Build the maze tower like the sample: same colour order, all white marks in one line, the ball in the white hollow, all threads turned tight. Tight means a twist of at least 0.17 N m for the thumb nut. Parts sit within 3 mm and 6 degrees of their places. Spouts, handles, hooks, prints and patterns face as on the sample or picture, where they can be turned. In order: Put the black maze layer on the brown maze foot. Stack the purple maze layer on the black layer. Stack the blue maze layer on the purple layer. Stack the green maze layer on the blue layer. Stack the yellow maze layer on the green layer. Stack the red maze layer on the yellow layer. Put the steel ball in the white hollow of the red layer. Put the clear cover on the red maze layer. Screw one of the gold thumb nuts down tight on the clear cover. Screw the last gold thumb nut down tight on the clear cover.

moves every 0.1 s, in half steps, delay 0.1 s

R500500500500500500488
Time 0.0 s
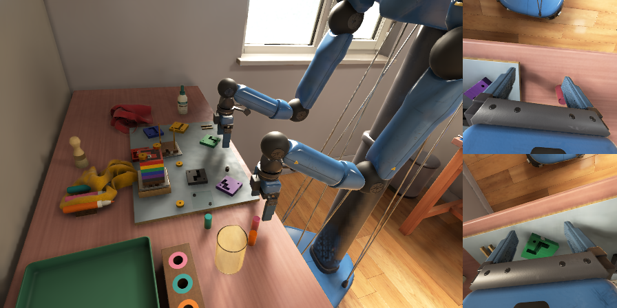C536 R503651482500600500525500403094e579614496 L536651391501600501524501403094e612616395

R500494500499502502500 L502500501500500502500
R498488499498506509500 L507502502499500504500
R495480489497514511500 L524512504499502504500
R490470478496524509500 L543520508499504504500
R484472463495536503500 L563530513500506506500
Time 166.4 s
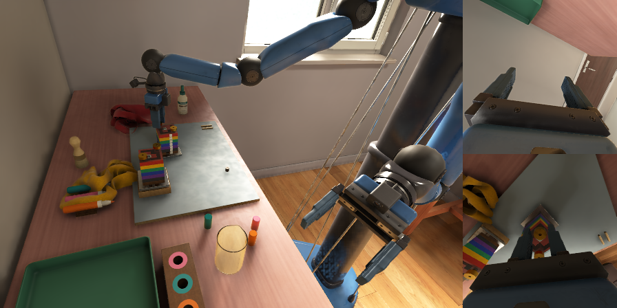C536 R442626462500600500515500599033e521569468 L543582307424531443563514423094e642606381

hold
hold
R500498500500508500500
R500498500500550500500
R500500500500594500500
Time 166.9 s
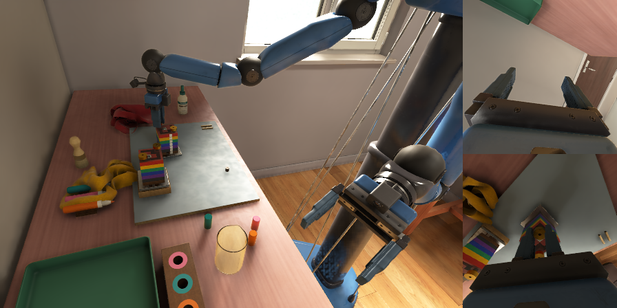C536 R442626462500600500522500597024e521569468 L543582307424531443563514423094e642606381

R500500500500612500500
R500500500500616500500
R500500500500618500500
R500500500500616500500
R500500502500616500500
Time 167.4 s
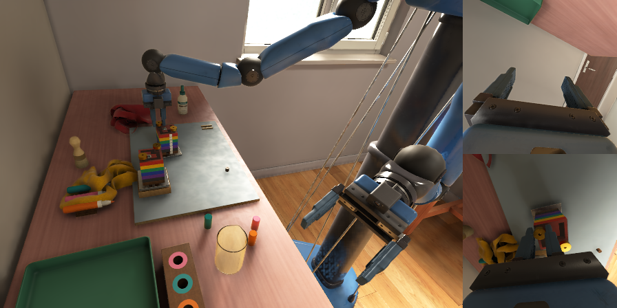C536 R442626462500600500597500526024e521569468 L543582307424531443563514423094e642606381

R500500502500616500500
R502500501500616500500
R502500500500616500500
R502500500500616500500
R502500500500616500500
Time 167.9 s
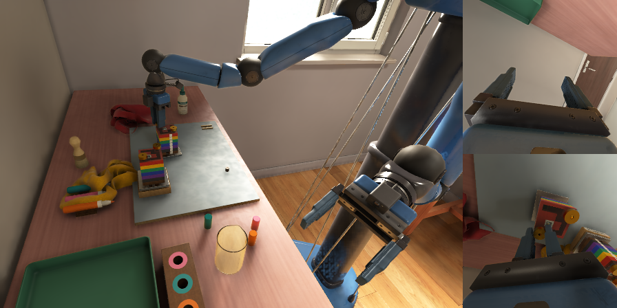C536 R442626462500600500566500425024e522570468 L543582307424531443563514423094e642606381

R502500500500616500500
R502500500500618500500
R502500500498618500500
R502500500498616500500
R502500500500616500500
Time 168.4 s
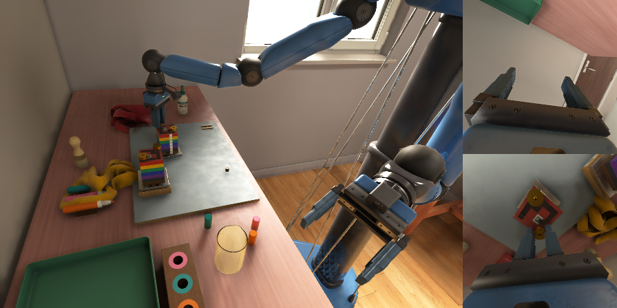C536 R442626462499600500460500408024e522570468 L543582307424531443563514423094e642606381

R502500500498616499500
R502500500498616500500
R502500500500616500500
R502500500500616500500
R502500500500616500500
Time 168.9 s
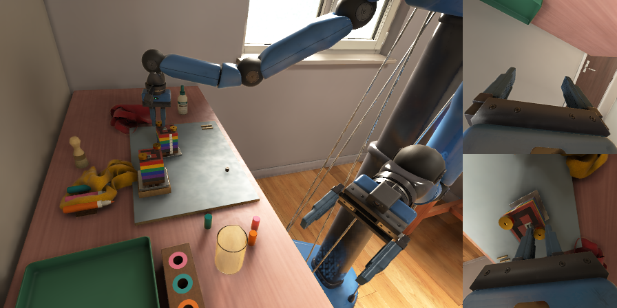C536 R442626462500600500400500496024e522570468 L543582307424531443563514423094e642606381

R502500500500616500500
R500500500498616500500
R500500500498616500500
R500500500500610500510
R500500500500568500500
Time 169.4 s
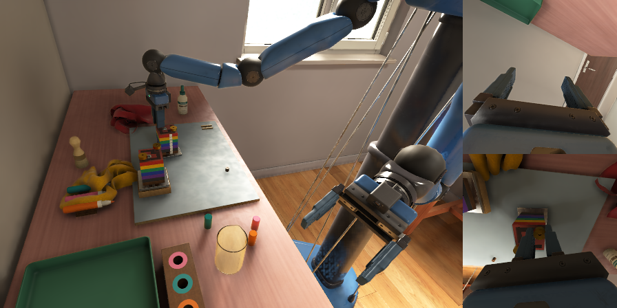C536 R442626462499600500452500588024e522570468 L544582307424531443563514423094e642606381

R500500500500522500500
hold
hold
hold
R502496500500450500500
R500494500500400500500
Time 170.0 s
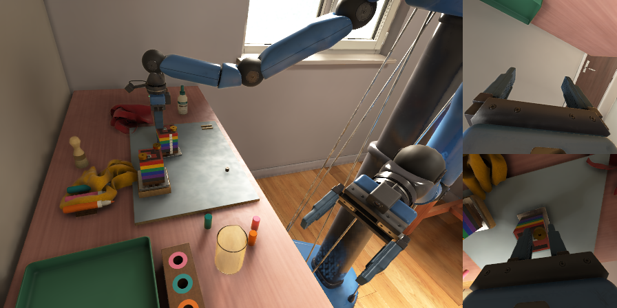C536 R442626462500600500470500595034e522570468 L543582307424531443563514423094e642606381

R500496500500384500500
R500498500500384500500
R500500500500384500500
R500498500500384500500
R500498500500384500500
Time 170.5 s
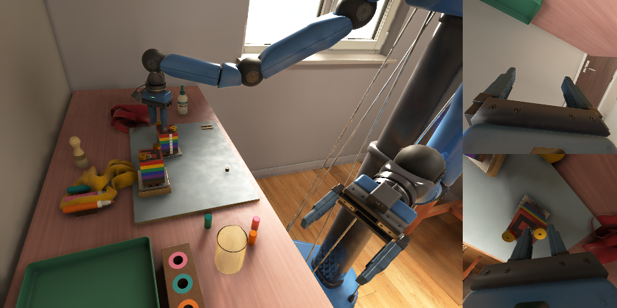C536 R442625462500600500402500522034e522570468 L543582307424531443563514423094e642606381

R500500500500384500500
R502500500500382500500
R502500500500384500500
R500500500500384500500
R500498500500384500500
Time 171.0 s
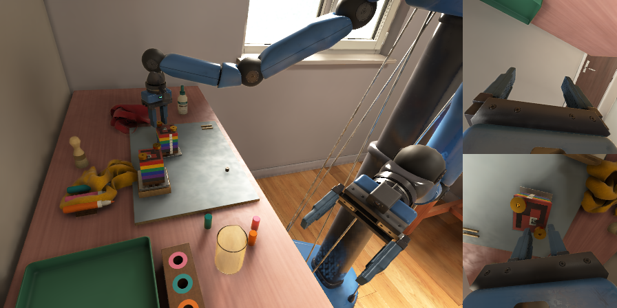C536 R442625462500600500438500421034e522570468 L543582307424531443563514423094e642606381

R500498500500384500500
R500500500500384500500
R500500502500384502500
R500500502500384502500
R502500500500384500500
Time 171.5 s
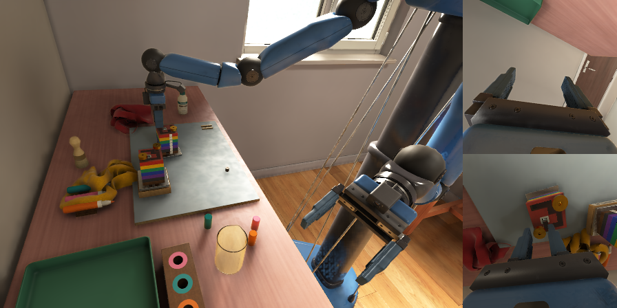C536 R442625462500600500544500410034e522570468 L543582307424531443563514423094e642606381

R500498500500384500500
R500498500500384500500
R500500500500384500500
R500500500500382502500
R500500500500382502500
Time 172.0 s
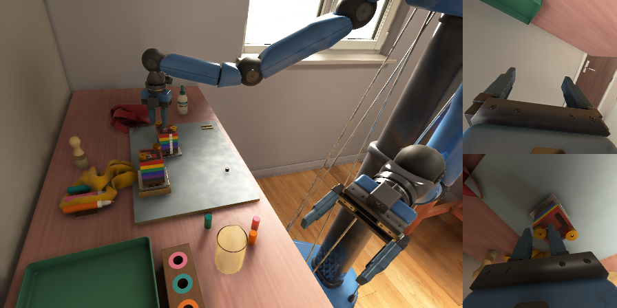C536 R442625462500600499600500501034e521569468 L543582307424531443563514423094e642606381

R502500500502384500500
R502498500500384500500
R500498500500384500500
R500500500500392502466
R500500500500432500500
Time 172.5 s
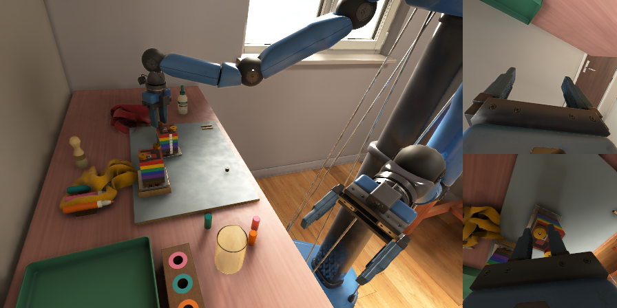C536 R442625462500600500543500590034e521569468 L543582307424531443563514423094e642606381

R500500500500478500500
R500498500
hold
hold
R502500500500508500500
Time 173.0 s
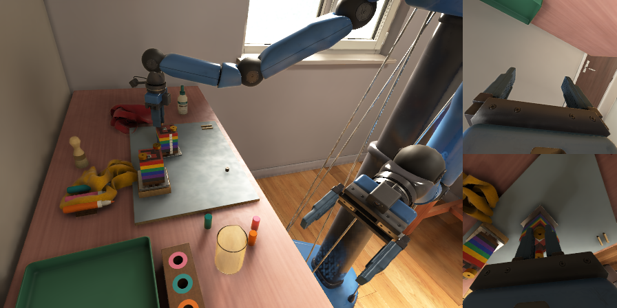C536 R442625462500600500514500599023e522570468 L543582307424531443563514423094e642606381

R502500500500550500500
R502500500500594500500
R502500500500612500500
R502500500498616500500
R502500500498616500500
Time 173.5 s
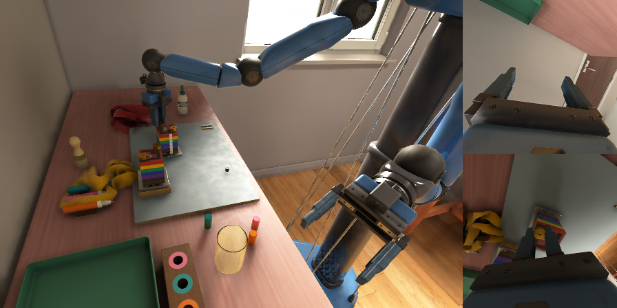C536 R442625462500600500567500574023e522570468 L543582307424531443563514423094e642606381

R502500500500616498500
R502500500500618498500
R502500500500616500500
R502500500500616500500
R502500500500618500500
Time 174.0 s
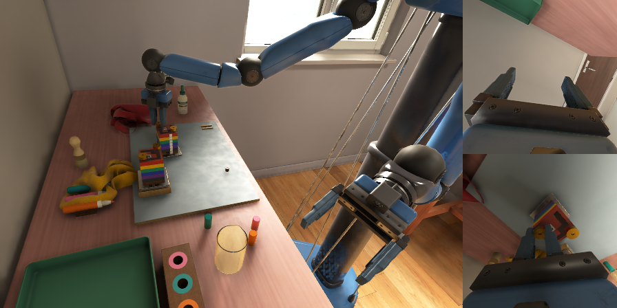C536 R442625462500600500596500471023e522570468 L543582307424531443563514423094e642606381

R502500500500616500500
R500500500500616500500
R500500500500616500500
R500500500498616500500
R500500500498618500500
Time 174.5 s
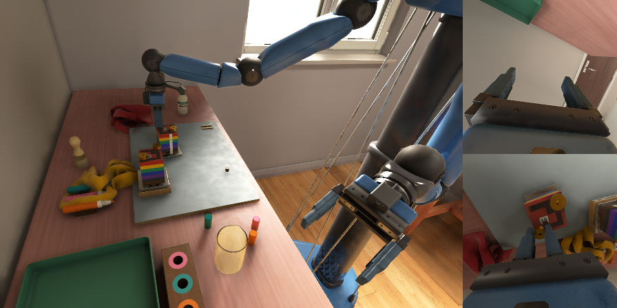C536 R442625462500600500516500401023e521569468 L544582307424531443563514423094e642606381

R500500500500616500500
R500500500500616500500
R500500500500618500500
R500500500500616500500
R500500500498616500500
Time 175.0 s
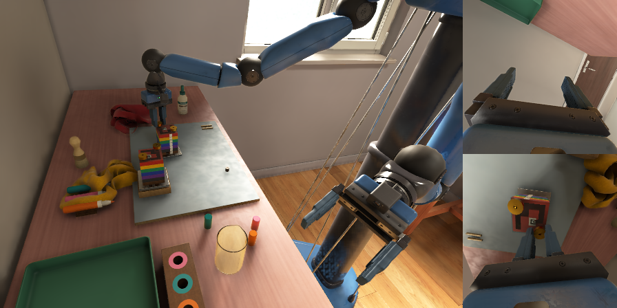C536 R442625462500600500418500443023e522569468 L543582307424531443563514423094e642606381

R502500500498616500500
R502502500500616500500
R502502500500618500500
R502502500500618500500
R502502500500616498500
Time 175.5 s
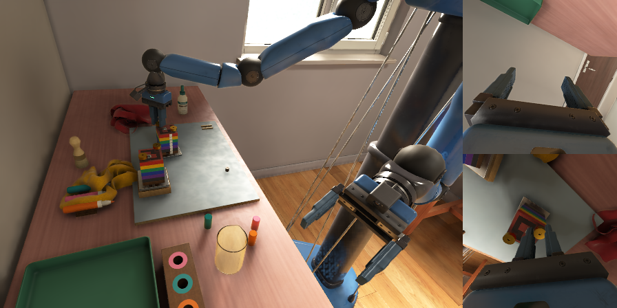C536 R442625462499600500413499549023e522570468 L543582307424531443563514423094e642606381

R502502500500608498510
R502500500500566500500
R502500500500522500500
hold
R500498500
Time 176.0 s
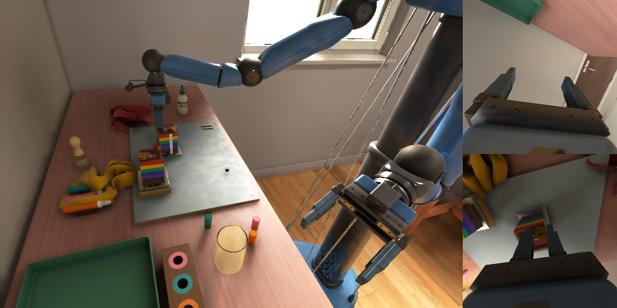C536 R442626462500600500470500595033e522570468 L543582307424531443563514423094e642606381

hold
hold
hold
R500500500500450500500
R500498500500400500500
R500498500500386500500
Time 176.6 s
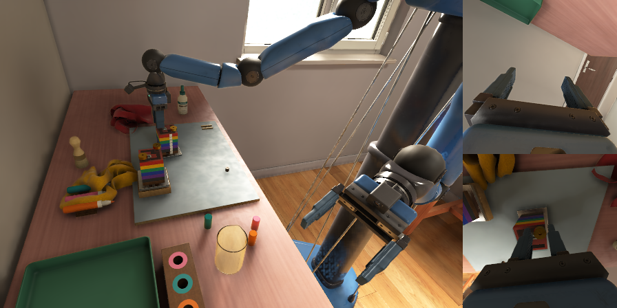C536 R442626462500600500446500584033e522570468 L543582307424531443563514423094e642606381

R500498500500384500500
R500500500500384500500
R500500502500384500500
R502500501500384500500
R502500500500384500500
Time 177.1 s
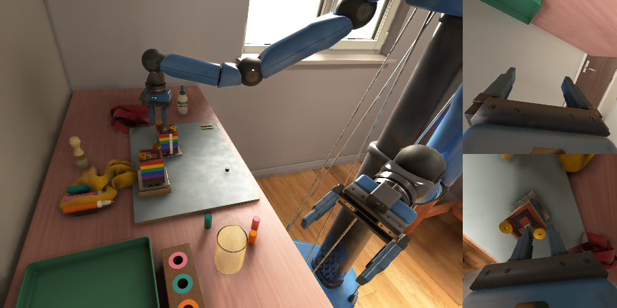C536 R442625462500600500401500488033e522569468 L543582307424531443563514423094e642606381

R500500500500384500500
R500498500500384500500
R500498500500382500500
R500500500500384500500
R500500500500384500500
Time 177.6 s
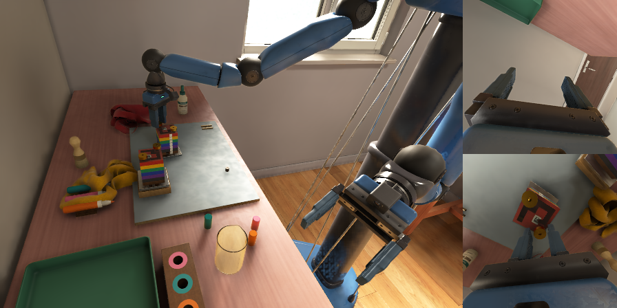C536 R442625462500600500468500405033e522570468 L543582307424531443563514423094e642606381

R500500500500382500500
R500498500500384500500
R502498500500384500500
R502500500500384502500
R500500500500384502500
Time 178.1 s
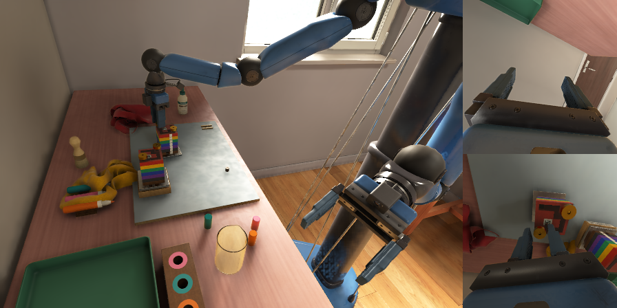C536 R442625462500600500571500430033e521569468 L543582307424531443563514423094e642606381

R500500500500384500500
R500498500500384500500
R500500502500384500500
R500500502500384500500
R500498500500384502500
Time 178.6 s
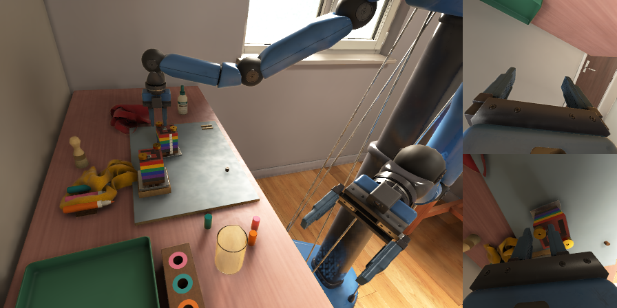C536 R442625462500600500594500534033e521569468 L543582307424531443563514423094e642606381

R502498500500384502500
R502500500500384500500
R500500500500390500467
R500500500500432500500
R500500500
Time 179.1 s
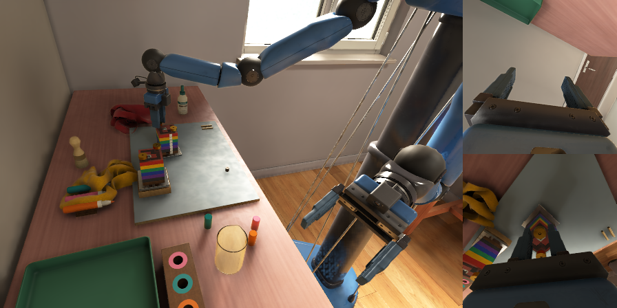C536 R442625462500600500518500598033e521569468 L543582307424531443563514423094e642606381

hold
hold
hold
R500500500500508500500
R500500500500548500500
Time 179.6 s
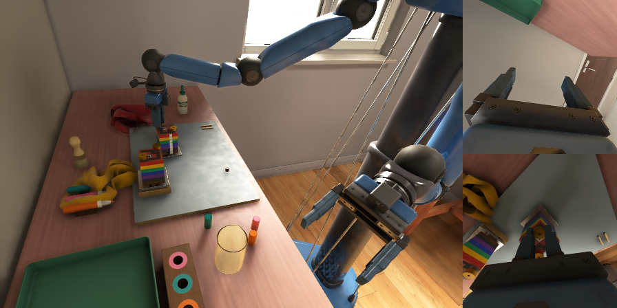C536 R442625462500600500515500599023e521569468 L543582307424531443563514423094e642606381

R500500500500590500500
R500500500500608500500
R500500500500610500500
R500500500500610500500
R500500500500610500500
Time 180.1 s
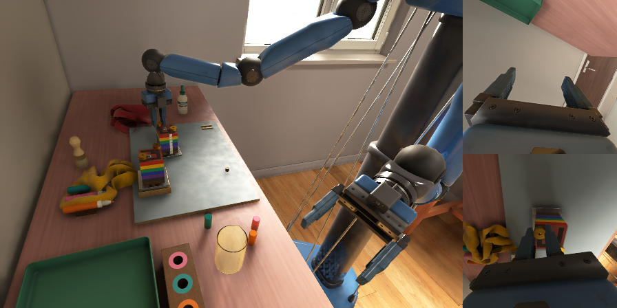C536 R442625462500600500586500551023e521569468 L543582307424531443563514423094e642606381

R500500500500612500500
R502500500500612500500
R502500500500612500500
R502500500500612500500
R502500500500612500500
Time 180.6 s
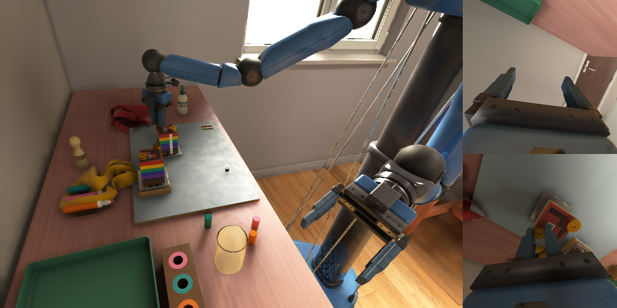C536 R442625462499600500585501448023e522570468 L543582307424531443563514423094e642606381

R502500500500612498500
R502500500498610499500
R502500500498610500500
R502500500500612500500
R502500500500612500500
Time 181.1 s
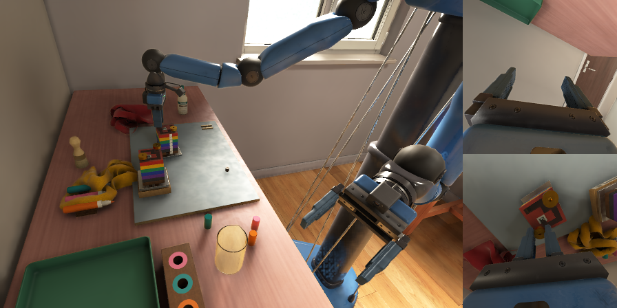C536 R442626462500600500495500400022e522570468 L543582307424531443563514423094e642606381

R502500500500612500500
R502500500500612500500
R502500500500612500500
R502500500498612500500
R502500500498612500500
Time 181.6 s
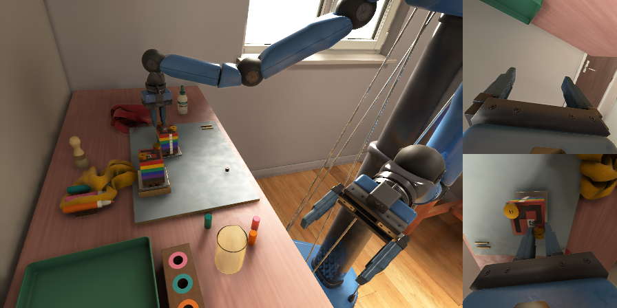C536 R442626462500600500410500457022e522570468 L543582307424531443563514423094e642606381

R502500500500602500511
R500500500500564500500
hold
hold
hold
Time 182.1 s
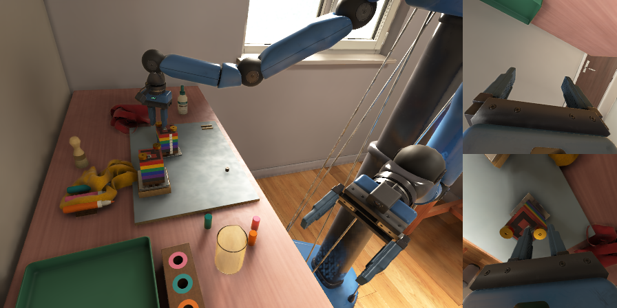C536 R442626462500600500401500516033e522570468 L543582307424531443563514423094e642606381

hold
R500498500500454500500
R500496500500408500500
R500496500500394500500
R502498500500394500500
R502500500500392500500
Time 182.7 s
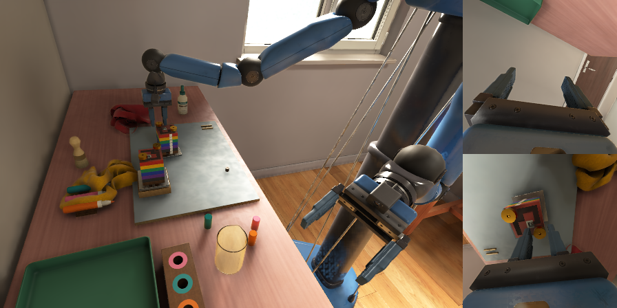C536 R442625462500600500412500452033e522570468 L543582307424531443563514423094e642606381

R500500500500392500500
R500500500500392500500
R500500502500392500500
R500500502500392500500
R500498500500392500500
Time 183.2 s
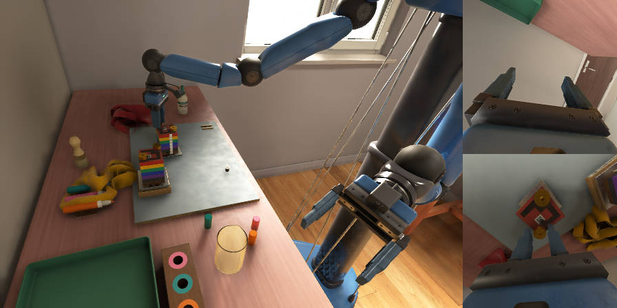C536 R442625462500600500497500400033e522570468 L543582307424531443563514423094e642606381

R500498500500392500500
R500500500500400500500
R500500500500438502500
hold
hold
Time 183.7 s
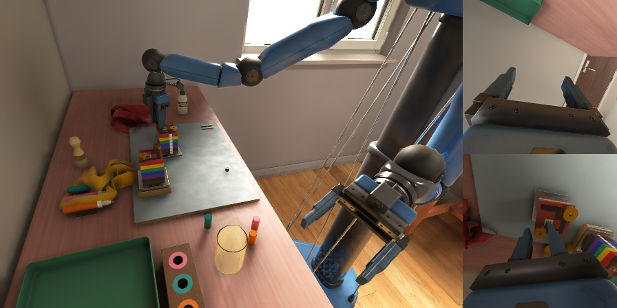C536 R442625462499600500569500428033e522570468 L543582307424531443563514423094e642606381

hold
R502498500500500500467
hold
R500500500
hold
hold
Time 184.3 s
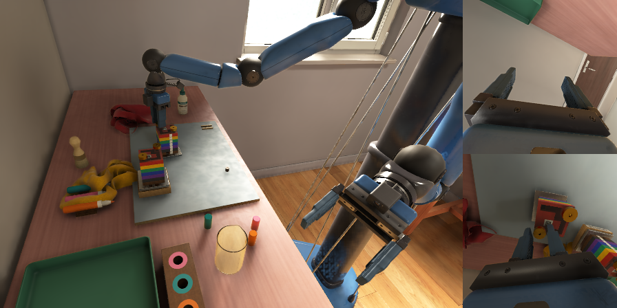C536 R442625462499600500569500428024e522570468 L543582307424531443563514423094e642606381

hold
R502506500500520500500
R502518500500558500500
R500524500500570498500
R500524500500552498500
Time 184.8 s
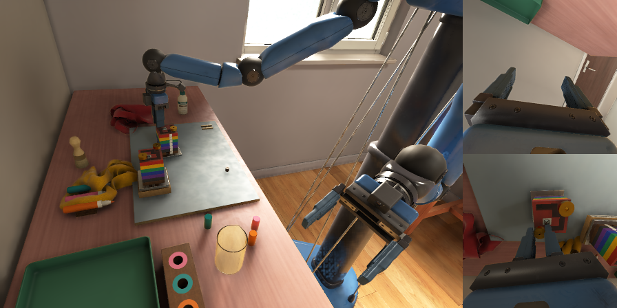C536 R442625462499600500547501412022e522570468 L544581307424531443563514423094e642606381

R500524500500536498500
R502524500499532496500
R502524500500532498500
R502524500500530498500
R502524500500538498500
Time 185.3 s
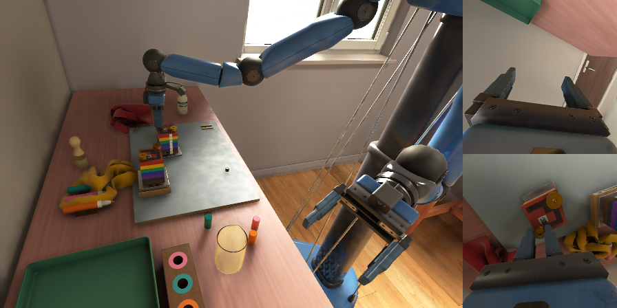C536 R442625462498600500514500401022e521569468 L544582307424531443563514423094e642606381

R502524500499552496500
R502524500499560496500
R502524500500564498500
R502524500500564498500
R502524500500564498500
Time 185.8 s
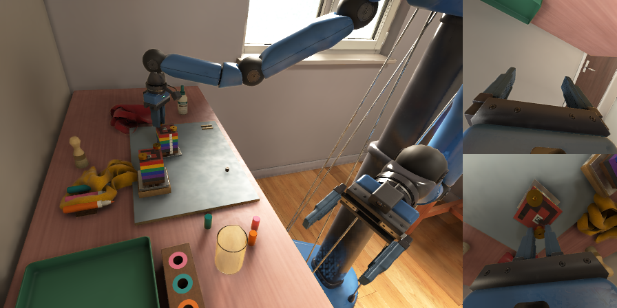C536 R442625462498600500463500407022e521569468 L544582307424531443563514423094e642606381

R502524500499554496500
R502524500499538496500
R502524500500528498500
R502522500500524498500
R496504501500498500500
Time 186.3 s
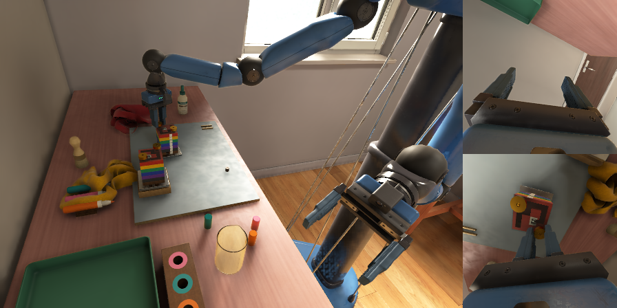C536 R442626462499600500431499428022e521569468 L544581306424531443563514423094e642606381

hold
hold
hold
R498504500
hold
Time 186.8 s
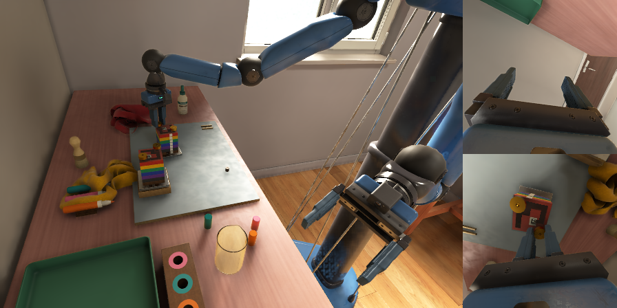C536 R442626462499600500433500426022e521569468 L544582306424531443563514423094e642606381

hold
R496514499500514500500
R496524501500528500500
R499526502500534500500
R499526502500534498500
